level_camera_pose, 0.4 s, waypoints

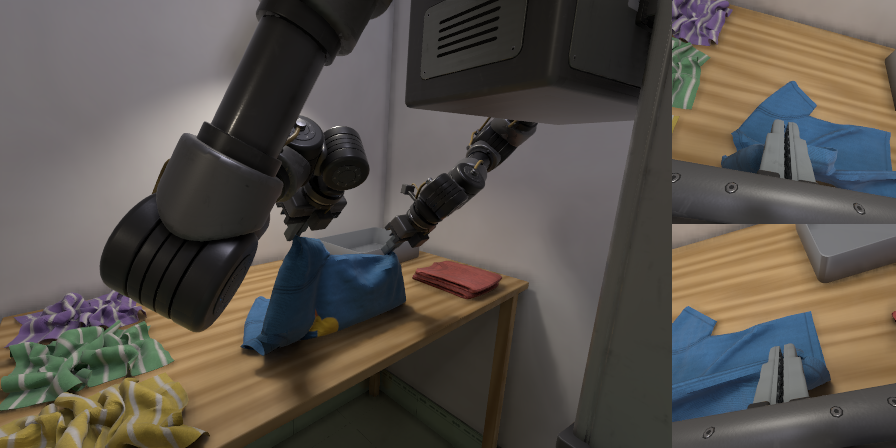R 135 230 799, -43 71 55, 79 0 62, 3. L -82 154 628, -44 70 56, 78 0 62, 3. Base. Camera 391, 0 21 98, 100 -2 0
R534558450457571555579500562003 L480538407456570556578500562003 B500500500

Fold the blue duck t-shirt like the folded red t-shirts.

R539567443460577550578500562001 L485548400460577550578500562000
